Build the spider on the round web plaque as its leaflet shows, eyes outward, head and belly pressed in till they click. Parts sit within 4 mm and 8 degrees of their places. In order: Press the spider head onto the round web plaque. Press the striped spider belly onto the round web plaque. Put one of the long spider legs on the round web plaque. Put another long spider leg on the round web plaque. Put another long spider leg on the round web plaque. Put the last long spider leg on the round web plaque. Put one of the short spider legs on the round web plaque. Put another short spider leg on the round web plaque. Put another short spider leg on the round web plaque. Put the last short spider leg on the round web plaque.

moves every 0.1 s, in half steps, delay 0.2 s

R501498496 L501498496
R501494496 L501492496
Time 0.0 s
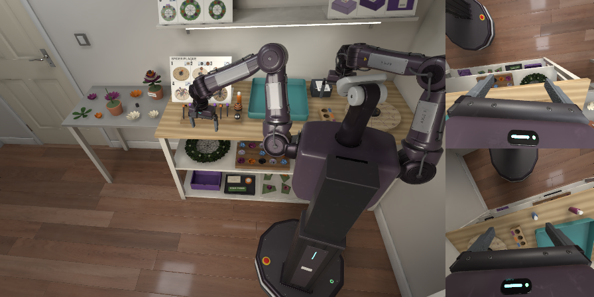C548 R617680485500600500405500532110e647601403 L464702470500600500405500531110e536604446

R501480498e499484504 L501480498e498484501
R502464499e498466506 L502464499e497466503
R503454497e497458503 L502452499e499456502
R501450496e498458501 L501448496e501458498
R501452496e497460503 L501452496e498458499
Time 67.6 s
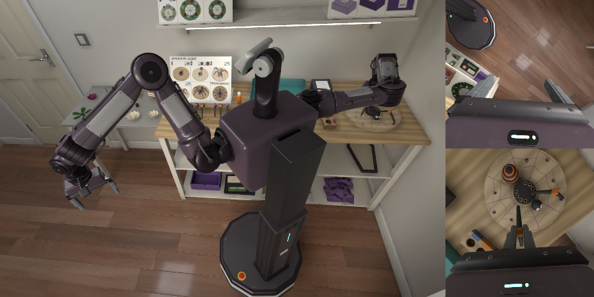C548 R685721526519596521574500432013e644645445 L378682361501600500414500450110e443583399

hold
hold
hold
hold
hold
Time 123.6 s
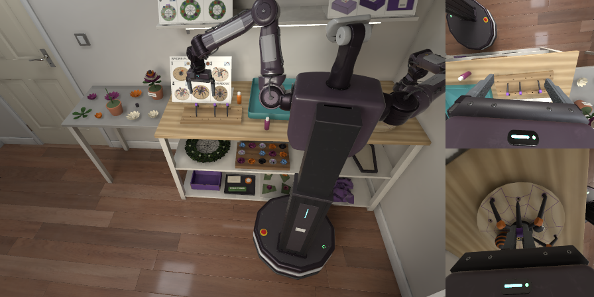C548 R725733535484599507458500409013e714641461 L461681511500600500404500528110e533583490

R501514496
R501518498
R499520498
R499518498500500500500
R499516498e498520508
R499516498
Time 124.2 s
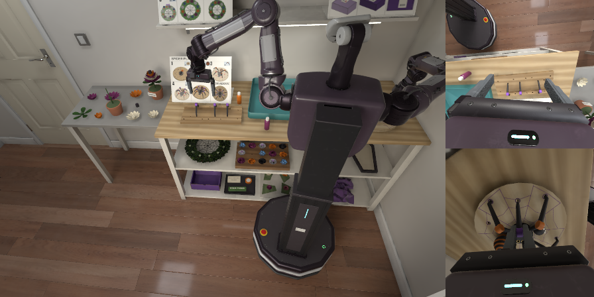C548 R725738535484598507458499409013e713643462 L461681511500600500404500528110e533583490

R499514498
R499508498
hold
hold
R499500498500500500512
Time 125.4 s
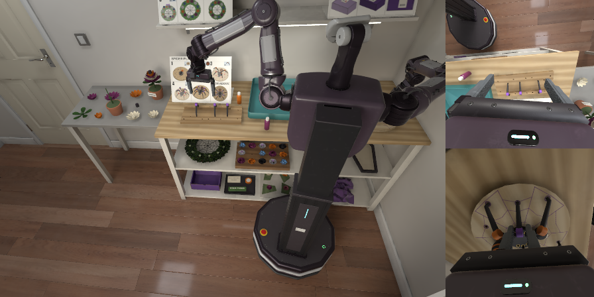C548 R725741535484598507458499409025e713646463 L461681511500600500404500528110e533584490

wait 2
R499484498
R499470498
R499454498
R492448500500498500500
R460460518501480496500
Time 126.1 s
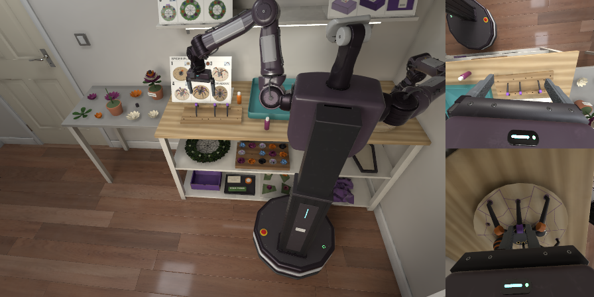C548 R725736535484598507458499409025e714643462 L461681511500600500404500528110e533584490

R426478536503460490500
R405488547502440484500
R399490552501426480500
R405492547499428481500e438476571
R415494540497438487500e438480562
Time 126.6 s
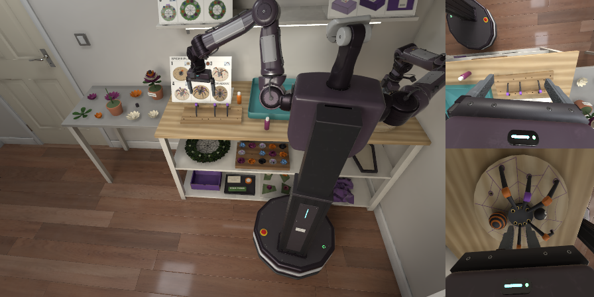C548 R706729545493600503501503400025e707638471 L461681511500600500404500527110e533584490

R439494529498458491500e450490547
R464496518499478496500e465494530
R486500505e484502514
R498500499500498500500
R501500496
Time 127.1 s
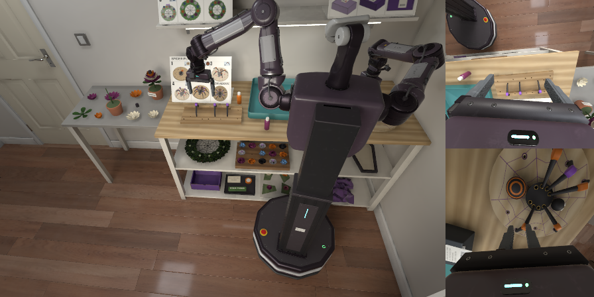C548 R691728552500600500535500406025e696634481 L461681511500600500404500528110e533584490

hold
hold
B500504507
B499510520
B498516534
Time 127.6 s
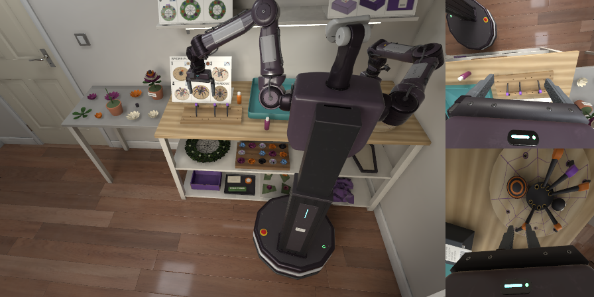C548 R690729553500600500536500407025e695634482 L460681511500600500404500527110e532584490

B497522545
B496527555
B495531564
B494534570
B494535572
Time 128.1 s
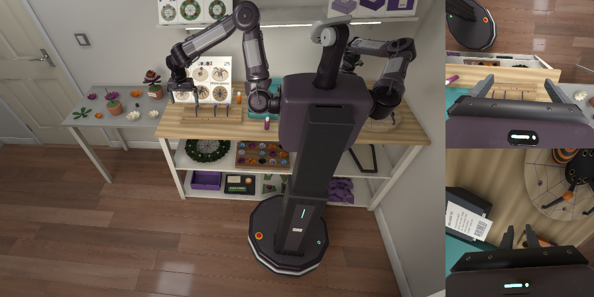C548 R652729571500600500552500415025e670634502 L433681487500600500400500509110e509584480

B494535572
B494533570
B494531564
B496527556
B497522546
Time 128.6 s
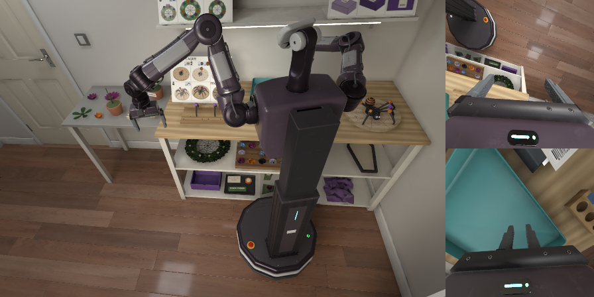C548 R591728583500600500573499432025e627634521 L403682443501600500402501482110e478584457

B498516534
B498510521
B500504509
B502504509
B504509520
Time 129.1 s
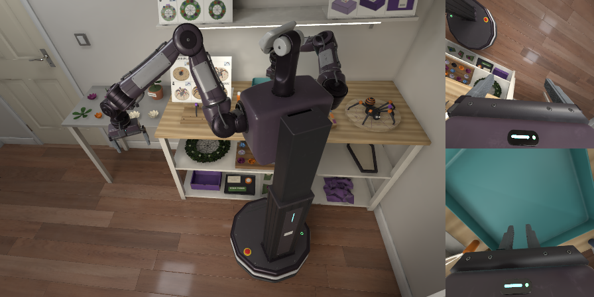C548 R565728583501600500581499441025e608634526 L394682423500600500404500471110e468583445

B507515534
B509521547
B511526557
B512530564
B513532570
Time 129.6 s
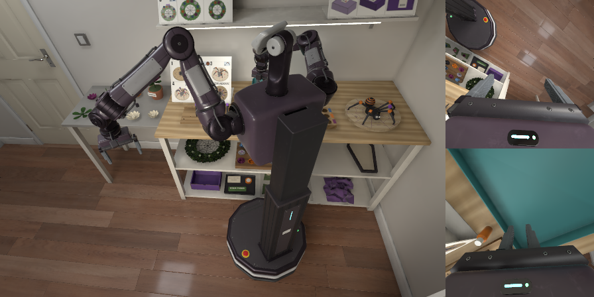C548 R532729585500600499588500453025e582634534 L386681402500600500410500457110e454584434

B513533572
B512532572
B512531569
B511528564
B510525555
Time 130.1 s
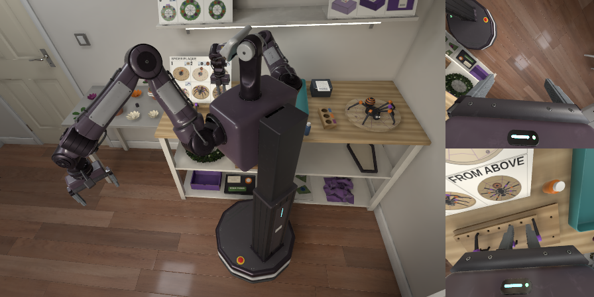C548 R469729574501600500598499478025e532634539 L378681359500600500424500435110e435584408

B508520545
R506500502499500502500 B507515533
B504508520
hold
hold
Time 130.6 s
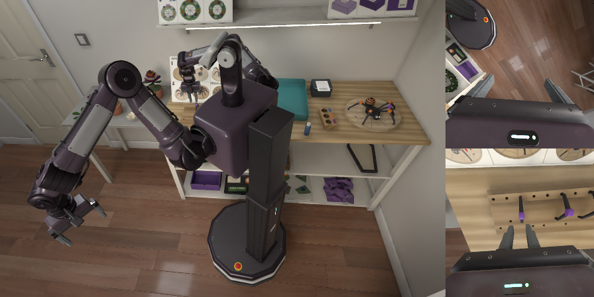C548 R435728560500600500600500494025e503634536 L378682333500600500435501424110e428583392

R506498502
hold
hold
hold
hold
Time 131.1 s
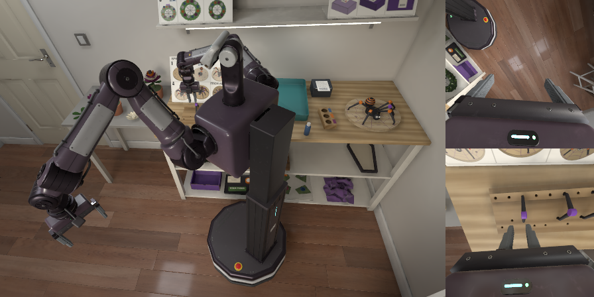C548 R436728561500600500600500494025e503634536 L379681334500600500435500424110e428584391

hold
hold
hold
R510504509500502500500
R518510519500504500500
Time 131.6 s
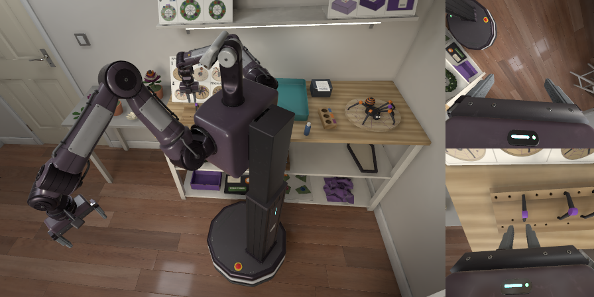C548 R436728560500600500600500494025e503634536 L379681334500600500435500424110e428584391

R521514522500504500500
R520514520
R514508510502502501500
hold
hold
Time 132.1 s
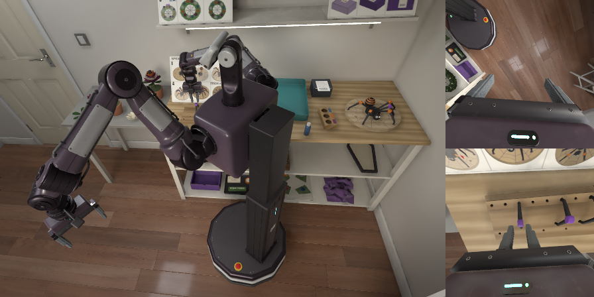C548 R440732565500600500600500491025e505636537 L379681334500600500435500424110e428584391

hold
R502498501
hold
hold
hold
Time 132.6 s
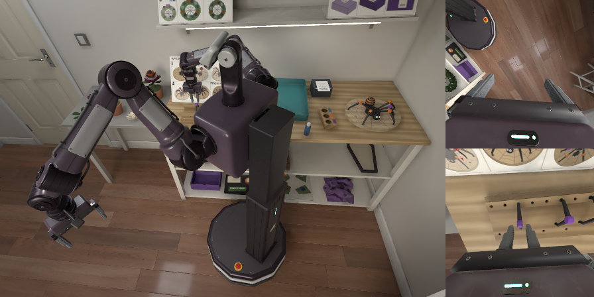C548 R440732565500600500600500491025e505636537 L379681334500600500435500424110e428584391

hold
R504508499
R504518499
R504530501
R502538501
R502534499499498502500e493532502
